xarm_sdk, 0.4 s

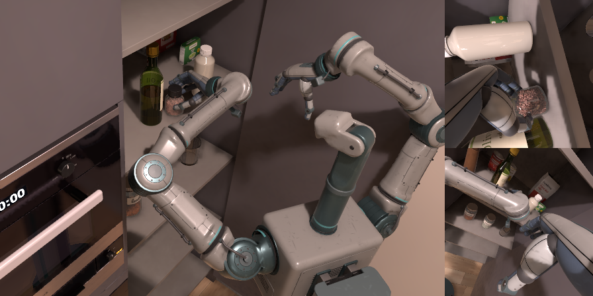R 299 0 200, 0 0 -100, 94 33 0, 93, tips 15 -10 122, 21 103 119, 4 105 123, -13 105 119, -28 101 98. L 570 198 46, 23 77 -59, -96 27 -3, 47, tips 15 -15 122, 21 -78 123, 4 -77 123, -13 -71 119, -28 -74 108. Camera -465 602 885, 64 -36 -67, -39 -91 12
right.set_servo_cartesian([299.1, -0.2, 199.7, -180.0, 0.0, 109.4])
right.set_gripper_position(850)
right.move_thumb(14.8, -9.7, 122.0)
right.move_index(21.3, 103.4, 119.1)
right.move_middle(3.9, 105.1, 122.9)
right.move_ring(-12.6, 105.4, 119.5)
right.move_little(-28.4, 101.5, 98.4)
left.set_servo_cartesian([570.4, 198.1, 45.7, -176.8, 53.8, -102.9])
left.set_gripper_position(432)
left.move_thumb(15.0, -15.0, 122.1)
left.move_index(20.9, -78.2, 122.9)
left.move_middle(4.0, -76.5, 123.0)
left.move_ring(-12.5, -71.0, 119.0)
left.move_little(-27.9, -73.8, 107.5)

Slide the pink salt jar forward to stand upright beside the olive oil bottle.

right.set_servo_cartesian([299.4, -0.1, 199.5, -180.0, 0.0, 109.4])
left.set_servo_cartesian([568.1, 196.6, 37.1, -177.6, 53.5, -103.3])
left.set_gripper_position(296)
left.move_thumb(15.6, -36.8, 117.0)
left.move_index(20.3, -63.9, 121.2)
left.move_middle(4.3, -68.5, 121.0)
left.move_ring(-12.6, -69.6, 118.9)
left.move_little(-27.8, -74.0, 107.5)
